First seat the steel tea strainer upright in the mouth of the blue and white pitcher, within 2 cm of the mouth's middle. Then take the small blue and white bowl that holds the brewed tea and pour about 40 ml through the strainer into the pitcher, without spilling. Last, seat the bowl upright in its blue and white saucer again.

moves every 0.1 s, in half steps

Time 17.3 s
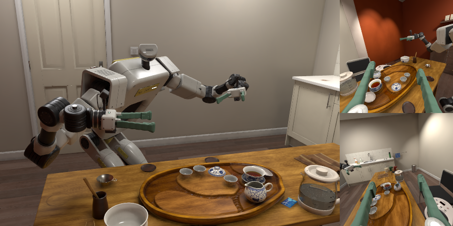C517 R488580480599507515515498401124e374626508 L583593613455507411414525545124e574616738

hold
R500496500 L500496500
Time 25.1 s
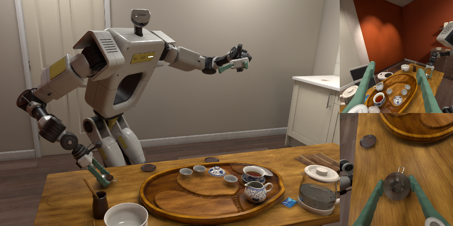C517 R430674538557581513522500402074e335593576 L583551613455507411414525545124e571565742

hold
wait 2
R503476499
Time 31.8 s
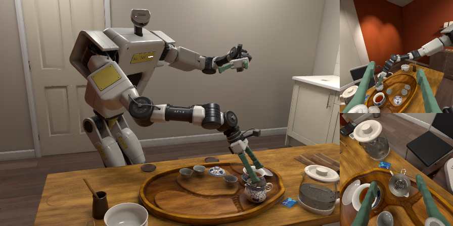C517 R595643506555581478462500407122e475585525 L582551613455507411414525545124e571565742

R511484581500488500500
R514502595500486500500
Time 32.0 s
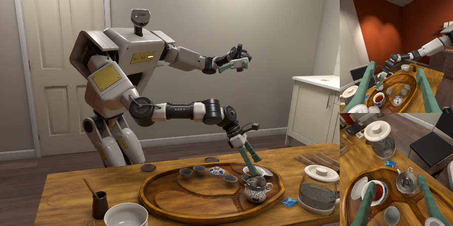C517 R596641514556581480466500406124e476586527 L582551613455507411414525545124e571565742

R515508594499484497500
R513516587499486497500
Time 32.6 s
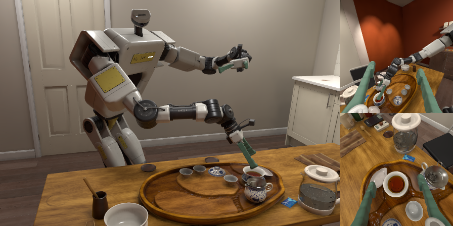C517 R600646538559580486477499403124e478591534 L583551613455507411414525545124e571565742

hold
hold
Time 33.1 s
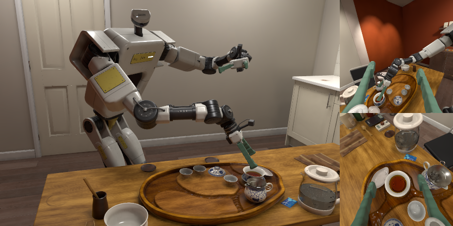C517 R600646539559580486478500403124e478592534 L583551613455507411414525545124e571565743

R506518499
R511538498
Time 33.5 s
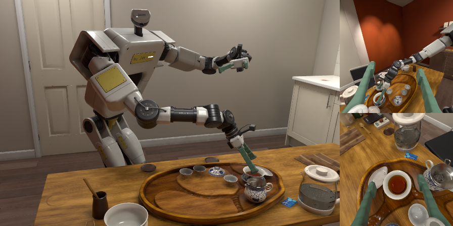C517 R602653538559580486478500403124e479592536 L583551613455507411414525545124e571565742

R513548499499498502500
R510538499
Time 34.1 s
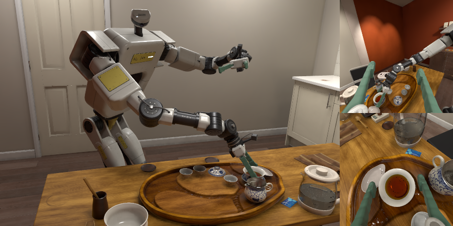C517 R604663538558580487478500402124e482591540 L583551613455507411414525545124e571565742

hold
R500500500500500500460
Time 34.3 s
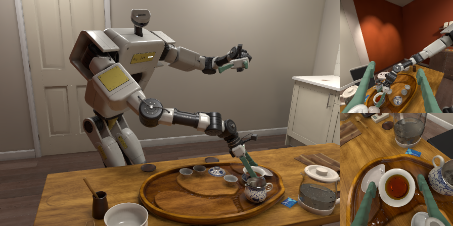C517 R604663538558580487478500402124e482591540 L583551613455507411414525545124e571565742

R500500500500500500460
R500500500500500500460
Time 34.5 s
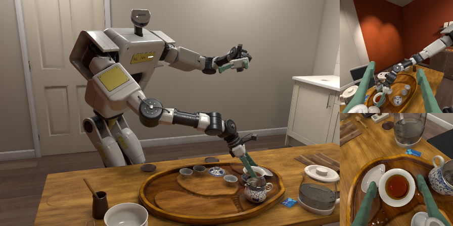C517 R604663538558580487478500402119e482591540 L583551613455507411414525545124e571565742

R500500500500500500460
R500500500500500500460
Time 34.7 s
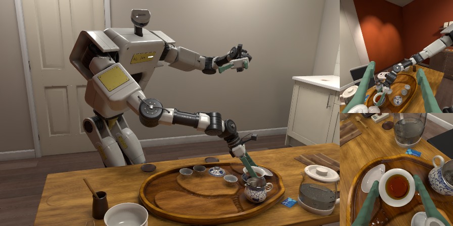C517 R604663538558580487478500402100e482591540 L583551613455507411414525545124e571565742

R500500500500500500490
R500500500500500500490
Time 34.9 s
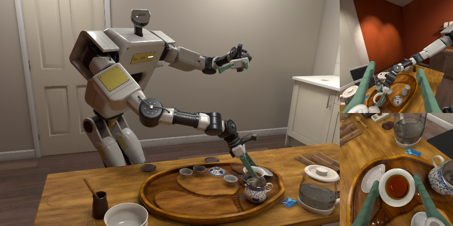C517 R604663538558580487478500402100e482591540 L583551613455507411414525545124e571565742

R500500500500500500490
hold
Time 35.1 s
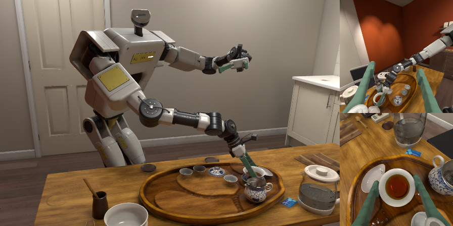C517 R604663538558580487478500402100e482591540 L583551613455507411414525545124e571565742

hold
hold
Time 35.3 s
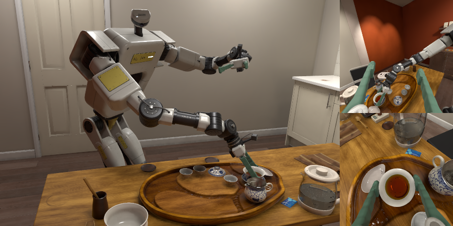C517 R604663538558580487478500402100e482591540 L583551613455507411414525545124e571565742

hold
R501488498
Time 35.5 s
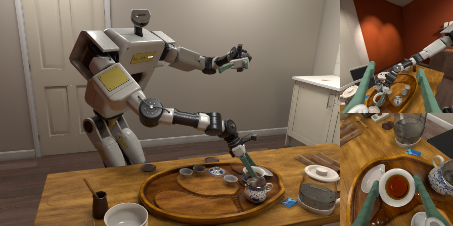C517 R604663538558580487478500402100e482591540 L583551613455507411414525545124e571565742

R501476496
R502460494
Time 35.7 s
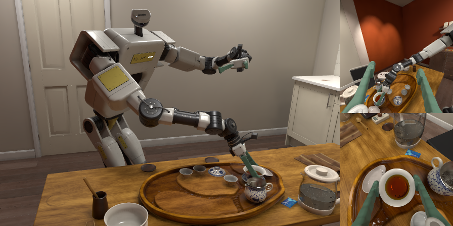C517 R604660538558580487478500402100e482591539 L583551613455507411414525545124e571565742

R500452493500502500500
R503440488501502498500
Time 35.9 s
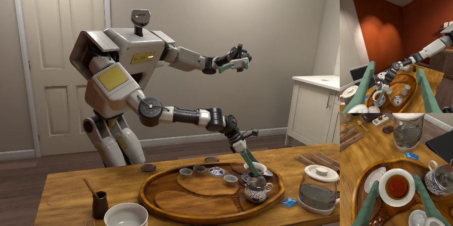C517 R604655537558580486478500403100e481590537 L583551613455507411414525545124e571565742

R504434479503502495500
R506438466505504492500e488494478
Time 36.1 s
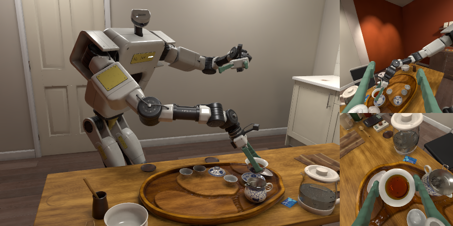C517 R605648535560579487477501403100e481588535 L583551613455507411414525545124e571565742

R507448452509506487500
R508462443511506483500
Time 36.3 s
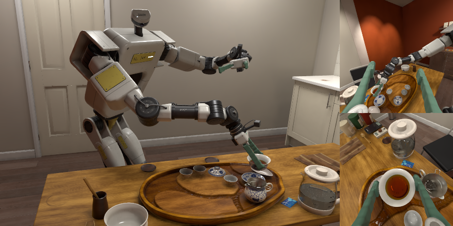C517 R605643531562577487475504403100e479588532 L583551613455507411414525545124e571565742

R510478437510508480500
R510490440510508480500
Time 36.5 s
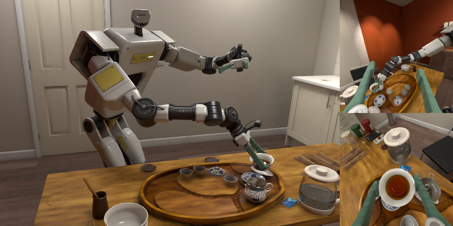C517 R607640523568573489473511404100e477588529 L583551613455507411414525545124e571565743

R508496443510506480500
R507496449509506482500
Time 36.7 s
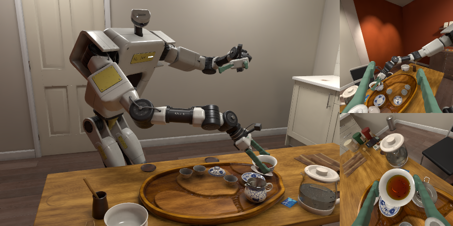C517 R608639517573568490471517406100e474589527 L583551613455507411414525545124e571565742

R506496461507504485500
R504498472504504491500
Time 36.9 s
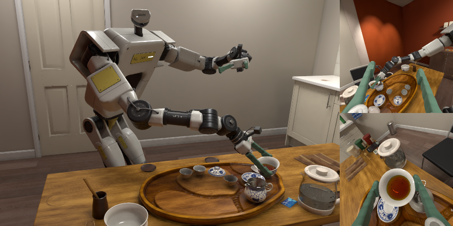C517 R608639512576564491471521407100e473589526 L583551613455507411414525545124e571565742

R501500479503504492500
R502500489
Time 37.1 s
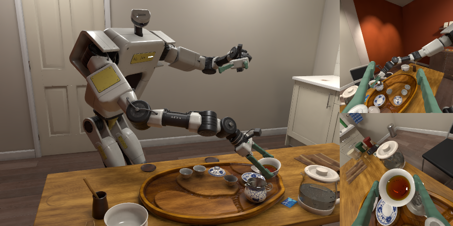C517 R609639510578562491470523407100e472590525 L583551613455507411414525545124e571565742

hold
hold
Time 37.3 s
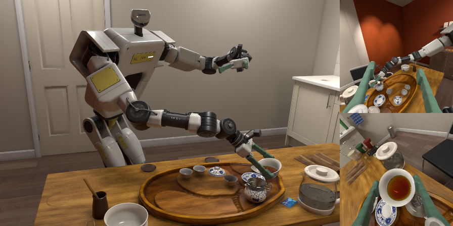C517 R609639509578562490470524408100e472590525 L583551613455507411414525545124e571565742

R499498502
hold
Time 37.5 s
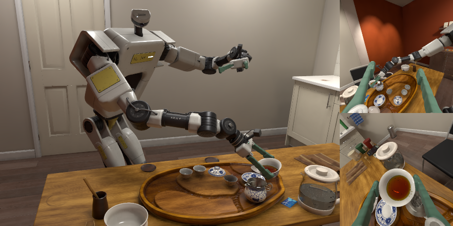C517 R609639509578562490470523407100e472590525 L583551613455507411414525545124e571565742

hold
hold
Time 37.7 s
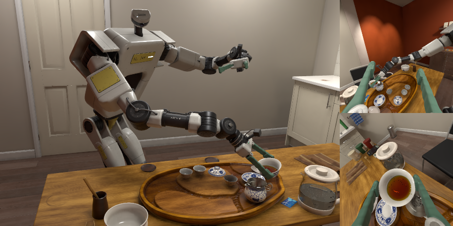C517 R609639509578562490470523407100e472590525 L583551613455507411414525545124e571565742

hold
hold
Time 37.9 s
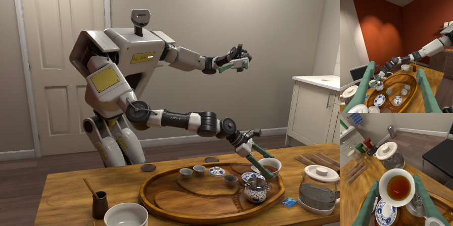C517 R609639509578562490470523407100e472590525 L583551613455507411414525545124e571565742

hold
hold
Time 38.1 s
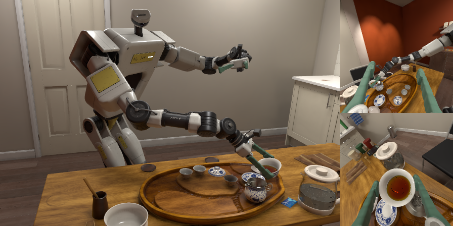C517 R609639509578562490470523407100e472590525 L583551613455507411414525545124e571565742

hold
hold
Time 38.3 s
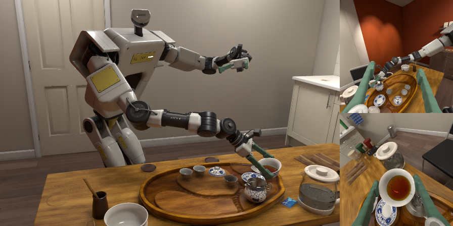C517 R609639509578562490470523407100e472590525 L583551613455507411414525545124e571565742

R499498502503498495500
R498498503507498490500
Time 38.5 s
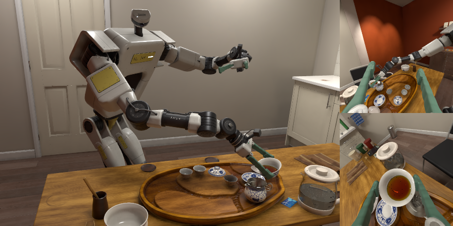C517 R609639509579561491471525408100e471590525 L583551613455507411414525545124e571565742

R497498501507500490500
R498496499505500489500
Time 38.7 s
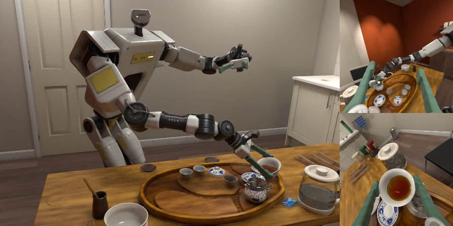C517 R609639510581558493472528408100e469592525 L583551613455507411414525545124e571565743

R498498499504500491500
R498500499503500492500
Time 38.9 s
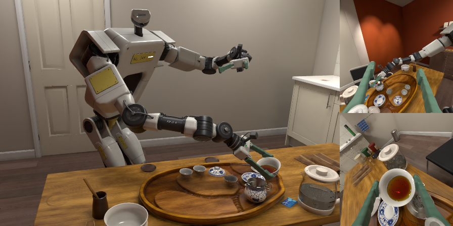C517 R608639510583555494473530409100e468593525 L583551613455507411414525545124e571565742

R498498499503500495500
R497498501503500495500
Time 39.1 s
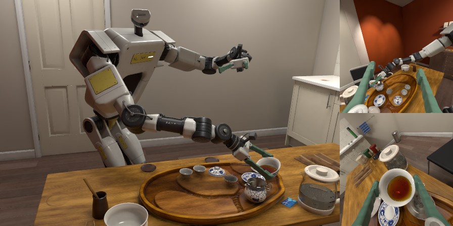C517 R608639509584553494474532409100e467594525 L583551613455507411414525545124e571565742

R499498502
R500500500502500497500
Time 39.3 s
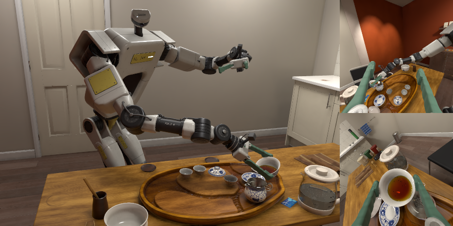C517 R608638509585552495474533409100e466595525 L583551613455507411414525545124e571565742

R500498500502500497500
R500500500502500497500
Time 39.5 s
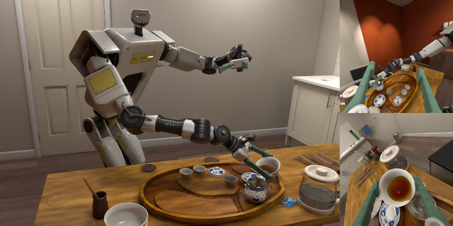C517 R608638509586551495475534410100e466595525 L583551613455507411414525545124e571565742

R500498500501500496500
R499500502501500496500
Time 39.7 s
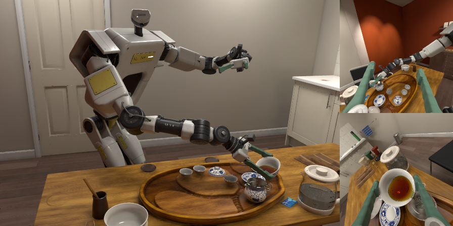C517 R608638509587550496475535410100e465596525 L583551613455507411414525545124e571565742

R497500501502500497500
R498500499503500495500
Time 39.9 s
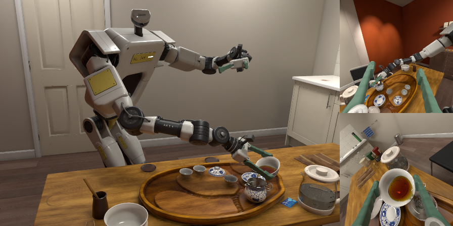C517 R608638509587549496476536410100e465596525 L583551613455507411414525545124e571565742

hold
R500498500502500497500
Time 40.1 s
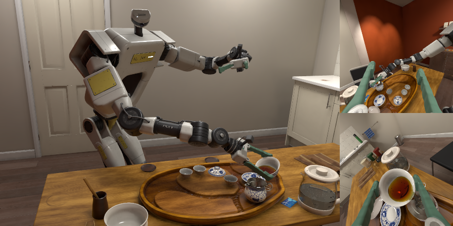C517 R608639509588547496476537410100e464597525 L583551613455507411414525545124e571565742

R500496500502500497500
R498498499501500496500
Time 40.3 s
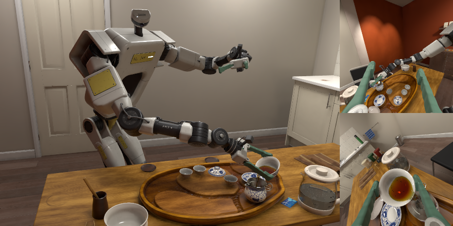C517 R608638509589546497477538410100e464597525 L583551613455507411414525545124e571565742

R498498499502500494500
hold
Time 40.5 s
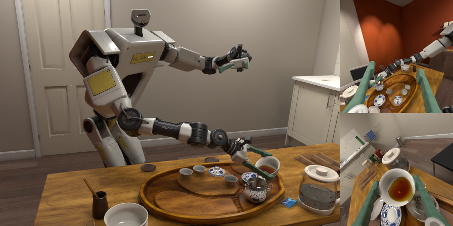C517 R608638509590544497478539411100e463598525 L583551613455507411414525545124e571565742

R498500499502500497500
R500500500502500497500
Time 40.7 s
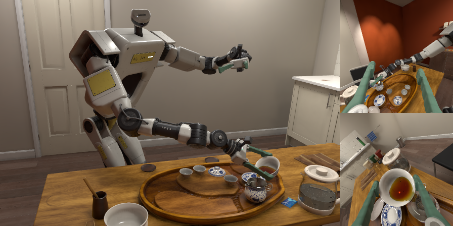C517 R608638509590543497478540411100e463598525 L583551613455507411414525545124e571565742

R499500502502500497500
R499500502502500497500
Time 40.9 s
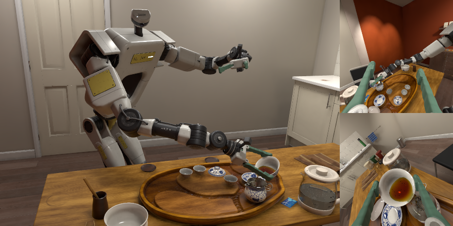C517 R608638509591542498479541411100e463599526 L583551613455507411414525545124e571565742

R498500499502500497500
R498498499502500494500
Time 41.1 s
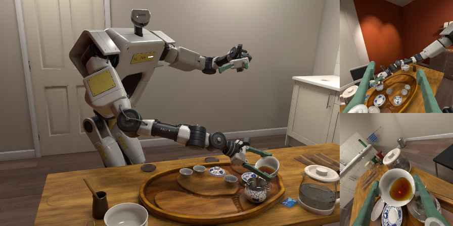C517 R608638509591541498479542412100e462599526 L583551613455507411414525545124e571565742

hold
R498500499502500497500
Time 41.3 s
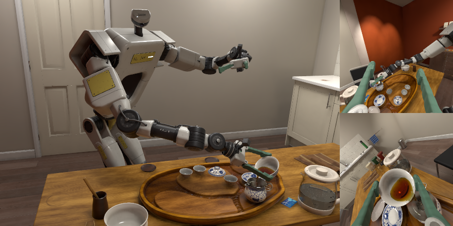C517 R608638509592539498480543412100e462600526 L583551613455507411414525545124e571565742

R500500500502500497500
R499500502502500497500
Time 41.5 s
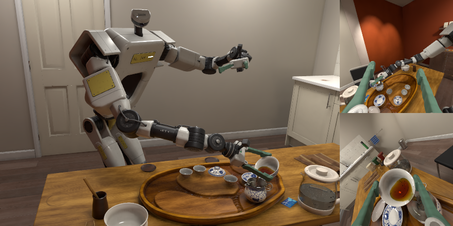C517 R607638509592538499481544412100e461600526 L583551613455507411414525545124e571565742

R500498500502500497500
R498500499503500495500
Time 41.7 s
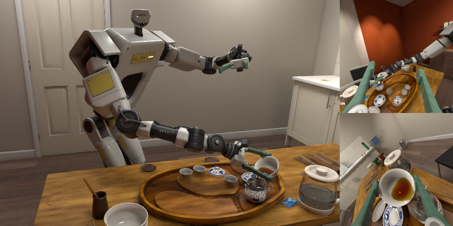C517 R607638509593537499481545413100e461600526 L583551613455507411414525545124e571565742

hold
R498498499501500496500
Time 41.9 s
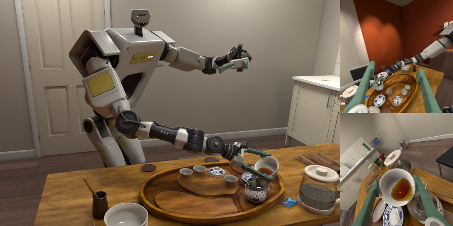C517 R607639509593536499482546413100e461601526 L583551613455507411414525545124e571565742

R500496500
hold
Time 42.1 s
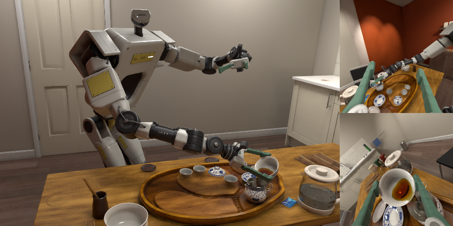C517 R607638509594534499482546413100e460601527 L583551613455507411414525545124e571565742

hold
hold
